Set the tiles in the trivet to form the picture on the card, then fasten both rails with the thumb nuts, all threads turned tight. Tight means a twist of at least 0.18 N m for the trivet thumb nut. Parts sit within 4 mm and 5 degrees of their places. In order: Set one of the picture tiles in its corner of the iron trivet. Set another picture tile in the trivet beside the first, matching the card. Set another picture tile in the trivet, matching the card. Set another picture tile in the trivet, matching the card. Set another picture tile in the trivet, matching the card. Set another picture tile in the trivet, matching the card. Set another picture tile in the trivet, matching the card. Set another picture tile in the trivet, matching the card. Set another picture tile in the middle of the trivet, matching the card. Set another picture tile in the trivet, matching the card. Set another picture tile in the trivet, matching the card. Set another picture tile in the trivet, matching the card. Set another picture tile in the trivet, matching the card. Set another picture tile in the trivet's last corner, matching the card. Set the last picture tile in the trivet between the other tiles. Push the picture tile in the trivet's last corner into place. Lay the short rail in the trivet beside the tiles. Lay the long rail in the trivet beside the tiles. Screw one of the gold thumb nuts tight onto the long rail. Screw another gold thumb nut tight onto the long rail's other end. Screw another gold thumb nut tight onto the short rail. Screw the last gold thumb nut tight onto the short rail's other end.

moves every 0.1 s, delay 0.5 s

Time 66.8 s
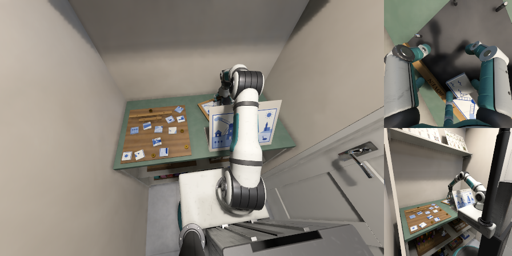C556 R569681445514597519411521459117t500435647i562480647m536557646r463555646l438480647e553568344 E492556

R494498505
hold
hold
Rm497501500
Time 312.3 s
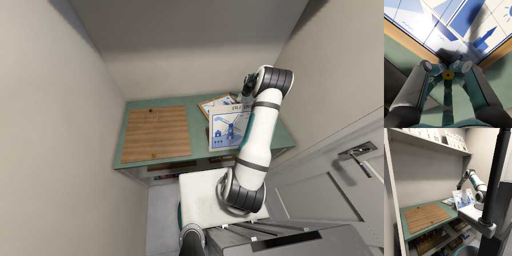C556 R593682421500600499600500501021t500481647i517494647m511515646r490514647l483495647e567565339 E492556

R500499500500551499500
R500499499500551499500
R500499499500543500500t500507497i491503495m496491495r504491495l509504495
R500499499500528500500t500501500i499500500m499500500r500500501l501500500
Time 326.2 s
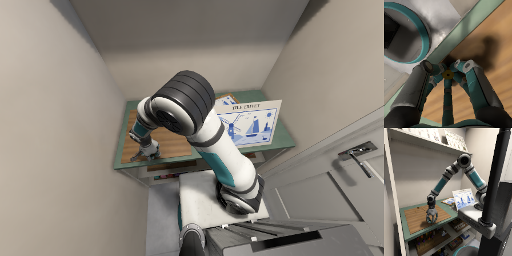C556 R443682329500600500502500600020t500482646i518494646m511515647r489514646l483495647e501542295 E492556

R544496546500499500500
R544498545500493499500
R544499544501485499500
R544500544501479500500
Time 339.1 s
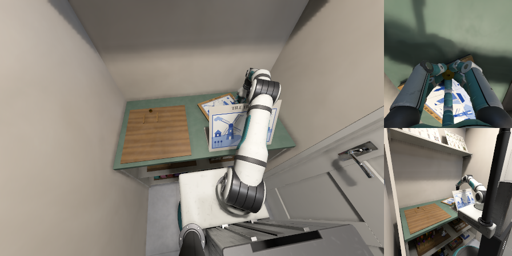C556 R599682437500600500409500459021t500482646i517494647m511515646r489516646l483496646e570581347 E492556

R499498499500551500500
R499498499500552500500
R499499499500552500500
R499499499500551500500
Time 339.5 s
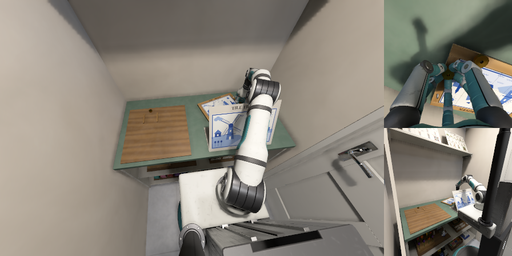C556 R599682437500600500406500534021t500482646i517494647m511514646r489515646l483495646e570581347 E492556

R500498499500551500500
R500498500501552500500
R500499500501552500500i483509489r511484489
R500499499500551500500
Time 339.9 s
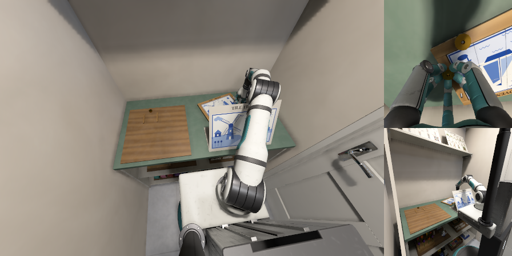C556 R599682437500600500457500590021t500482646i517494647m510515646r489515646l483495646e570581347 E492556

R500498499500551500500
R500499499500552500500
R500499499501552500500
R500499499501551500500
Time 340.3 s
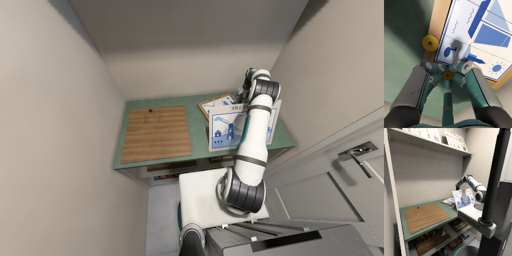C556 R599682437500600500533500594021t500482646i517495647m510515646r489515646l483495647e570581347 E492556

R500499499500551500500
R500499499500552500500
R500499499500552500500
R500499499500551500500
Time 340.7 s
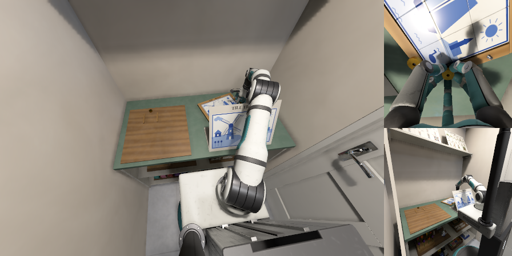C556 R599682437500600500590500544021t500482646i517495647m510515646r489515646l483495646e570581347 E492556

R500499499500551500500
R500499499500552500500
R500499499500552500500
R500499499500551499500
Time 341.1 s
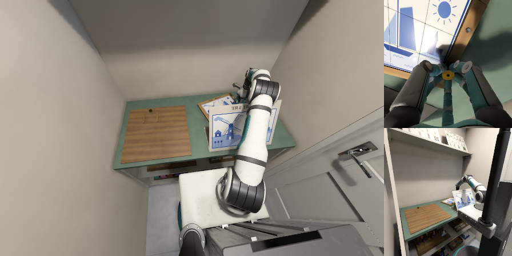C556 R599682437500600500595500468021t500482646i517495647m510515646r489515646l483495646e570581347 E492556

R500499499500546499500t500509496i489506494m494490495r507489494l512503494
R499499499500533500500t500502499i497501499m498498499r502497499l503501499
Rt500499500i501500500m500501500r500501500l499500500
R500499499500488500500
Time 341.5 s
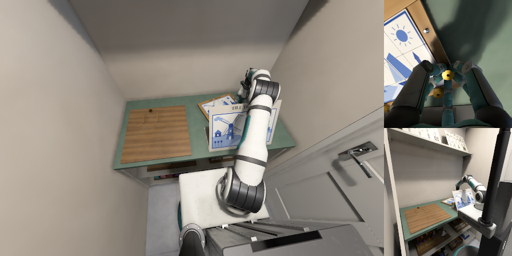C556 R599682438500600500545500411021t500482646i517495647m510515646r489515646l483495646e570582347 E492556

R500499499501467500500t500499499m500501499r499500499l499499499
R499499498501455500500i501500499r499500499
R500498498500450500500t500497500i503498500m503502500r498503500l497499500
R500498499500448500500t500494500i506497499m505504500r497504500l494498500
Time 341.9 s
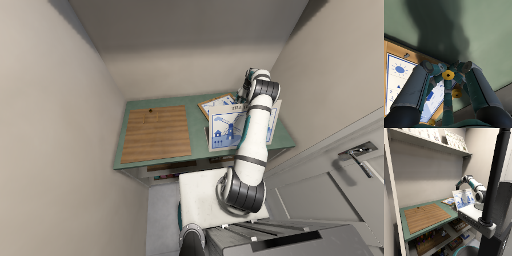C556 R599682438500600499489499401023t500481647i518494647m511516647r488516647l482495647e570582347 E492556

R500499499500448500500t500495500i506497500r498503500l494498500
R500499499500449500500i503498500m502502500r499502500l496499500
R499499499500449500500l499500500
R499499499500449500500i499500500
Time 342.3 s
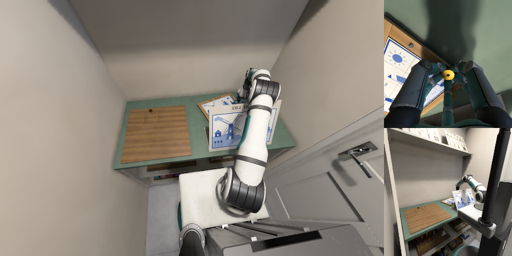C556 R598682437500600500539500408026t500480646i520495647m511518646r487517646l481494647e570581347 E492556

R500498499500448500500
R500498499500448500500
R500499499500449500500
R500499499500449500500
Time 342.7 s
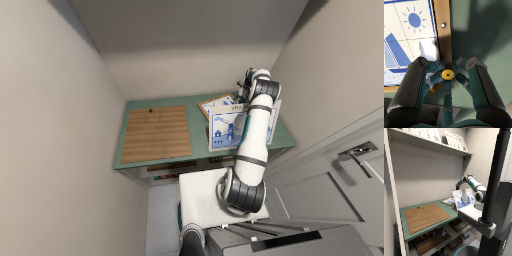C556 R599682437500600500593500462035t500474646i525492647m515521646r485520646l475492647e570581347 E492556

R500499499500449500500
R500499499500449500500
R500499499500448500500
R500499499500448500500
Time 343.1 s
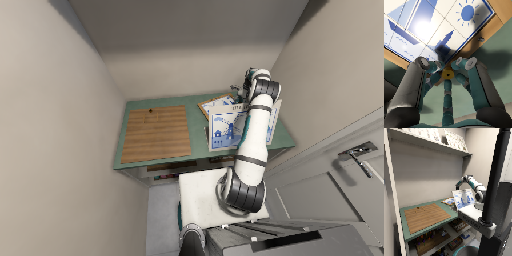C556 R599682437500600500592500538035t500474646i524492646m515521646r485520647l476492646e570581347 E492556

R499499499500449500500
R499499499500449500500
R500499499500449500500
R500499499500449500500
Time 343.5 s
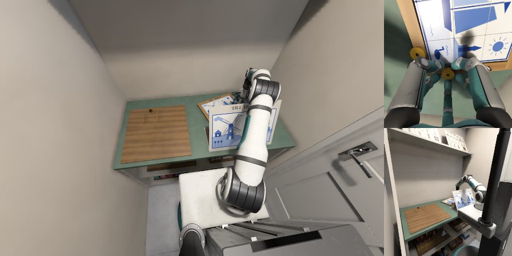C556 R599682437500600500539500592035t500474646i524492646m515521646r485520647l476492646e570581347 E492556

R500499499500448500500
R500499499500448500500
R500499499500449500500
R499499499500449500500
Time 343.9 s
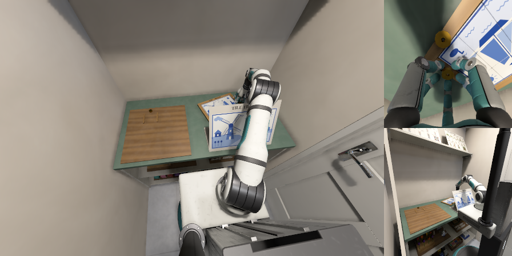C556 R598682437500600500463500593035t500474646i524492646m515521646r485520647l476492646e570581347 E492556

R499498499500449500500
R500498499500449500500
R500499499501448500500r501499500l501500500
R500499499501448500500t500504500i496502500m498497500r503497500l504501500
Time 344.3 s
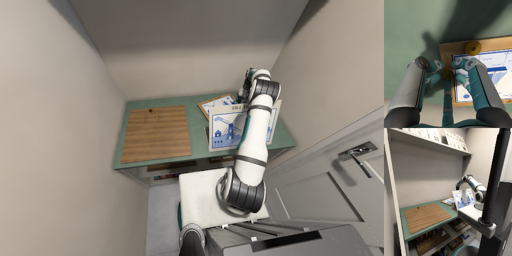C556 R599682437500600500408500540035t500474646i524492646m515521646r485520647l476492646e570581347 E492556

R500499499500449500500r503496500
R500499499500459500500t500504500i496502500m498496500r503496500l505501500
R499499499500474500500t500504500i495501500m498496500r503496500l505502500
R500498499500487500500t500504500i495501500m497496500r503496500l505502500
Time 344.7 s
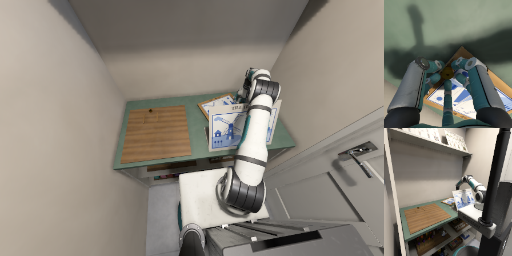C556 R599682437500600500406500465035t500474646i524492646m515521646r485520647l476492646e570581347 E492556

R500499499t500504500i495501500m497496500r503496500l505502500
Rt500501500i497501499m499499499r502498499l503501499
Rt500505497i491503495m495493495r506492494l509503494
Rt500510494i484505490m491487491r510486490l516506490
